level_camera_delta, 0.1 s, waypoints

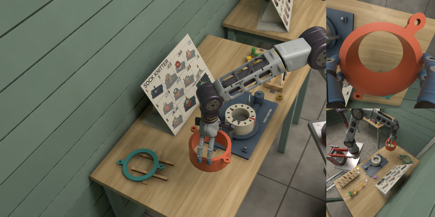R 63 1122 864, -1 100 0, -32 -1 -95, 126, tips 19 -83 141, 18 84 140, -18 84 140, -18 -83 141. Camera 1335, -7 72 69, 99 10 0

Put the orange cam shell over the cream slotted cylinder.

R544443571500538499499t500523507i500465510m500464510r500536510
